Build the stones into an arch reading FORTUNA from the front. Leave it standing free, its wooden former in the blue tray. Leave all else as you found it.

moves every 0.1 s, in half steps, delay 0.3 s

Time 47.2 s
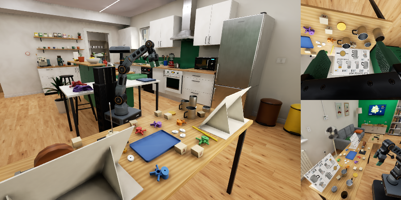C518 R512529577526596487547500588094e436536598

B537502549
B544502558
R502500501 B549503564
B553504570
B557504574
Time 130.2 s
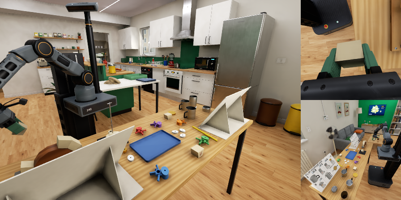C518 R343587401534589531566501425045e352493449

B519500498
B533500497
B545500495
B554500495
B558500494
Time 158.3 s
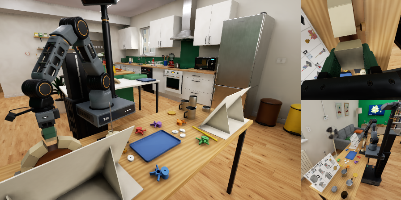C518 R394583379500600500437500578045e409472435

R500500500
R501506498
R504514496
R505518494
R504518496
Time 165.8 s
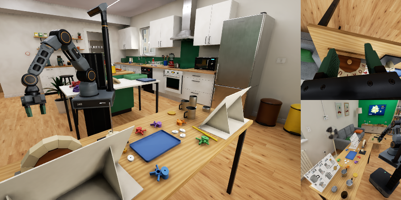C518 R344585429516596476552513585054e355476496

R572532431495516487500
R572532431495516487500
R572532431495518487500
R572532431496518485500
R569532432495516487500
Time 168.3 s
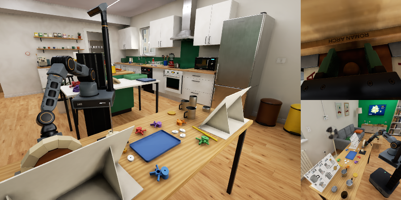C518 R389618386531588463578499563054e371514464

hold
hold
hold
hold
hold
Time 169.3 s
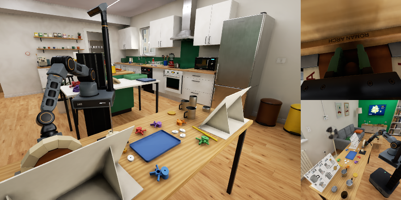C518 R389618386531588463577499563027e371514464

R482500522
R483500521
R483502521
R483502521
R482502522
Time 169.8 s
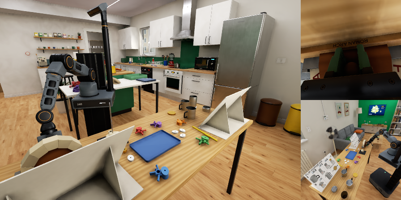C518 R384618391531588463577499563027e369511465

R482502522
R483502521
R489502513
R497500505
hold
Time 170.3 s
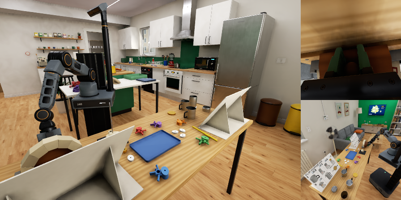C518 R380619397531588463577499563027e366508466

R500498500
R500494500
R496476504
R491454509
R490434511501500498500
R491422513503498499500
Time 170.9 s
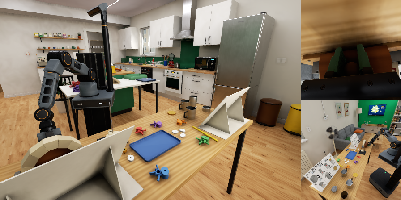C518 R379618397531588463577499563027e366506467

R496418516
R503416517503498499500
R512414517503498499500
R521412517503498499500
R535412520503496499500
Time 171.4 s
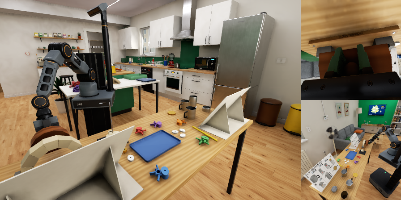C518 R377599401531588465577498564027e365491477

R547416519503496499500
R560420519504496497500
R569424518504496497500
R576428518504496500500
R582432518504496500500
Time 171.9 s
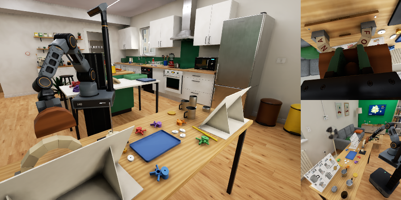C518 R386576407532590469575496566027e370479490

R585440518504496497500
R587446518503496499500
R590454518503498499500
R595460516503498499500
R598470513502498501500
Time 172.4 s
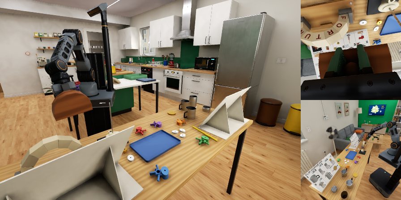C518 R410558412533591475572493569027e378474499

R601480512
R602492510500498500500
R601500508
R599512507498500499500
R597522508
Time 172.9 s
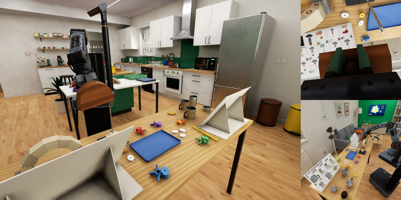C518 R437551417531592478572493569027e387475499

R591536509497502501500
R589548510496502500500
R581558511
R576564513496502498500
R571570515495502497500
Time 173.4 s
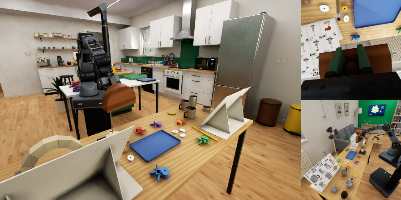C518 R461558419529593477572494569027e401483495

R568574516495502497500
R564576516495502497500
R560574514495502497500
R557574515494502499500
R554572513
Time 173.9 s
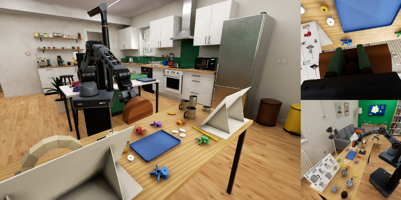C518 R481577423529592473574496567027e414496491

R549572513496502498500
R546570511495502497500
R539566511495502497500
R531562509496502498500
R521556503496502498500
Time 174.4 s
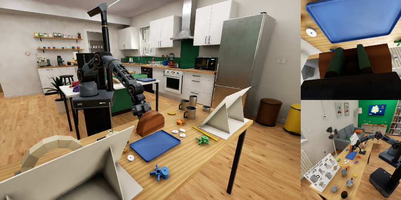C518 R496598427529591470575498566027e426514490

R511546501
R504526502
R500506500
hold
R498498499498500499500
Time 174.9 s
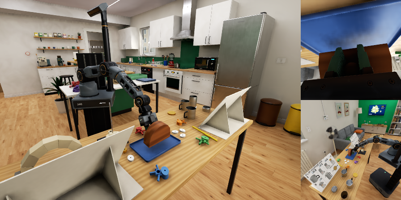C518 R503613429529590467576499565027e430526490

hold
hold
hold
hold
R500496500
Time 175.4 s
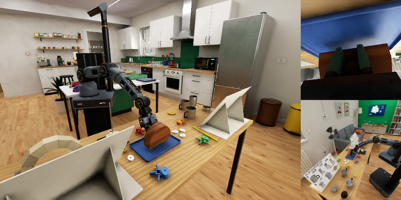C518 R503614429529590467576499565027e430526490

hold
R501496498
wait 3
R498506499496500496500
R498516499492500494500
R498522499492500494500
R500520500493500492500
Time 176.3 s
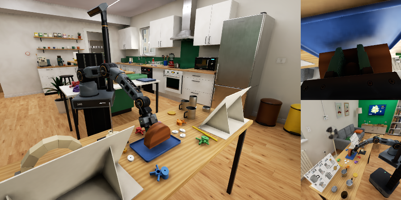C518 R503614429529590467576499565027e430526490

R500520500495500493500
R500516500496500496500
R500512500
R500508500
R500504500
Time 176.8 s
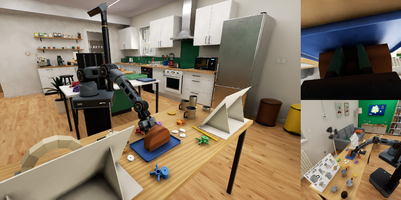C518 R503620429534586462576499565027e431529490

hold
hold
R498504499500500500540
R498504499500500500540
R498504499500500500540
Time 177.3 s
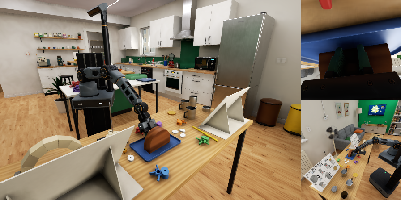C518 R503622429534585461576499565027e431530490

R500502500500500500540
R500498500500500500540
R499500502500500500540
R500500500500500500536
hold
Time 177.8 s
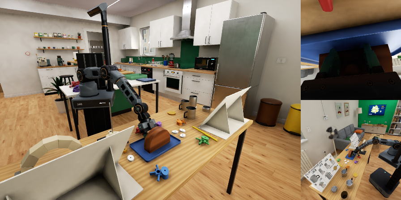C518 R503622429534585460576499565058e431530490

hold
hold
hold
hold
R496490504
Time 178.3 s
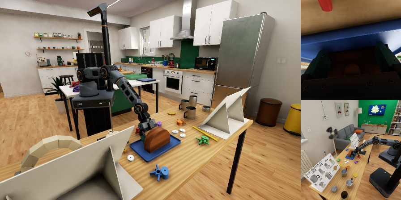C518 R503622429534585460576499565094e431530490

R489470513
R484454519
R480446522502500501500
R480440523505500503500
R480432522510500507500
R479424521514500512500
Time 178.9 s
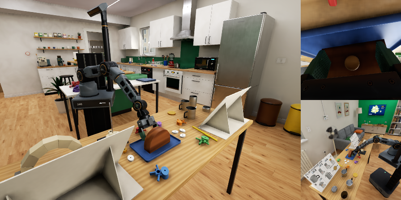C518 R500615431534585460576499565094e429518492

R479420521517500515500
R480416519519500516500
R480416519519500516500
R480414519521500517500
R479416521521500517500
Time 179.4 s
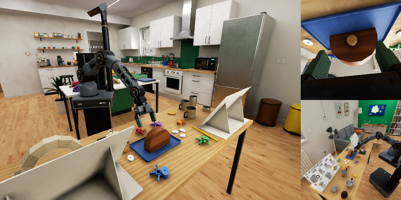C518 R495595437526592470576499565094e424503496

R481422520519500516500
R485430517516500512500
R489450513511498510500
R495476506
R499496502502500501500
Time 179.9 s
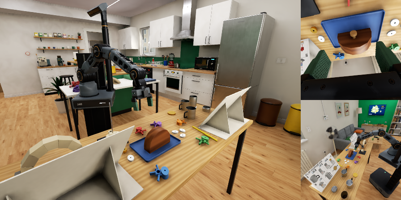C518 R489571443511599488576499565094e419495498

hold
hold
hold
hold
hold
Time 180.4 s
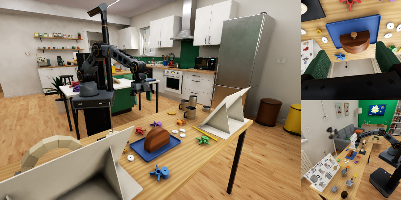C518 R488568444509599490576499565094e419494498

hold
hold
hold
hold
hold
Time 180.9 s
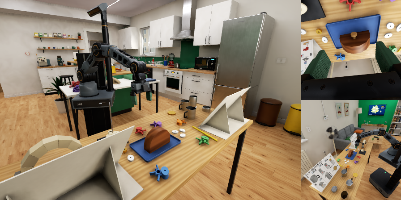C518 R488568444509599490576499565094e419495498

hold
hold
hold
hold
hold
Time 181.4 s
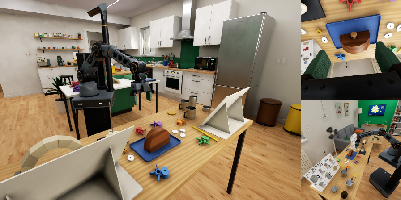C518 R488568444509599490576499565094e419495498

done
